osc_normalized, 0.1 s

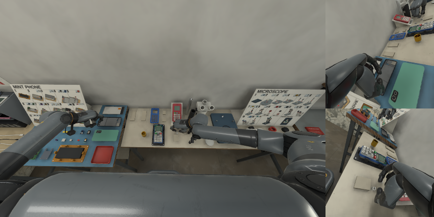R 426 -99 32, 0 1 -100, 38 93 0, 6, tips 17 30 107, 25 62 109, 6 43 75, -13 41 67. L 424 418 140, 1 -1 -100, -82 57 -1, 2, tips 17 -33 108, 25 -60 109, 6 -44 75, -13 -40 67. Base. Camera 121 1 758, 56 1 -83, 2 -100 0

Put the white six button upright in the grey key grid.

[0.000, -0.001, -0.006, 0.000, 0.000, 0.007, 0.88, 0.000, 0.000, 0.000, 0.000, 0.000, 0.000, 0.000, 0.000, 0.000, 0.000, 0.000, 0.000, 0.000, 0.000, 0.000, 0.000, 0.000, 0.000, 0.94, 0.000, 0.000, 0.000, 0.000, 0.000, 0.000, 0.000, 0.000, 0.000, 0.000, 0.000, 0.000, 0.000, 0.000, 0.000]
